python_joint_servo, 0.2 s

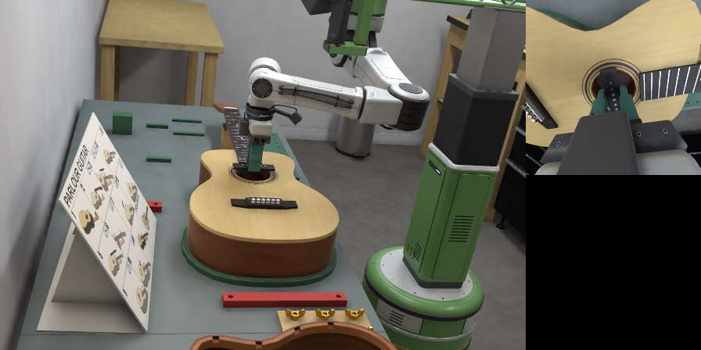R joints -99 83 88 112 -84 -94 -13, 622 272 997, 0 0 -100, 0 -100 0, 25. Torso joints 445. Base. Camera 913 1689 1624, -20 -89 -41, -98 16 12
arm.servo_j([-1.734, 1.445, 1.541, 1.958, -1.464, -1.645, -0.221])
arm.gripper.move(0.025)
torso.move(0.445)
base.move(0.000, 0.000, 0.000)

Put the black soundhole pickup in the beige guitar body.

arm.servo_j([-1.732, 1.435, 1.551, 1.956, -1.451, -1.639, -0.221])
arm.gripper.move(0.000)
